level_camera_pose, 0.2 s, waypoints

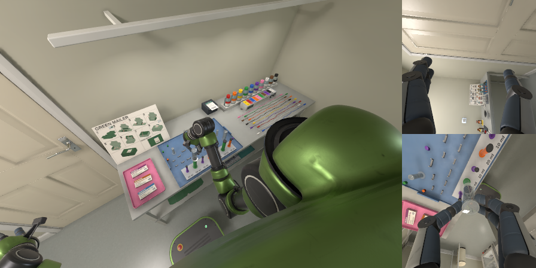R -42 662 404, 5 100 -2, 93 -6 -37, 20, tips 0 -18 144, 12 18 146, -12 19 146. L -642 511 24, -92 0 39, 0 100 0, 126, tips 0 75 145, 12 -74 147, -12 -74 147. Base. Head -33 52. Camera 899, 0 78 62, 100 0 0
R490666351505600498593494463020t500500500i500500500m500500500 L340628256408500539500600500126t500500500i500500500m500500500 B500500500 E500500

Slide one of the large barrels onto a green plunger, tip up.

R490668351505600498593494463005t500526488i500476489m500475489
